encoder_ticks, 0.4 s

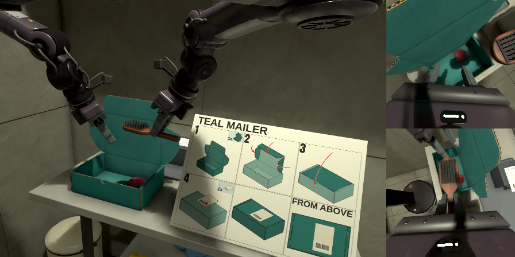R joints 94 56 -102 100 -56 18 -122, 514 -162 230, 8 49 -87, 98 -18 -1, 17. L joints 101 24 -123 100 -38 -14 -56, 549 18 171, 40 -27 -88, -61 -79 -3, 54. Torso joints 840. Base. Camera -56 -432 454, 91 28 -32, 31 -95 7
3116,2691,882,3191,1414,2248,659,17,3193,2321,654,3183,1613,1891,1415,54,840,0,0,2048

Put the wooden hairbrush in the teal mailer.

3009,2565,867,3133,1517,2159,690,12,3342,2485,614,3256,1591,2123,1128,44,843,0,0,2048
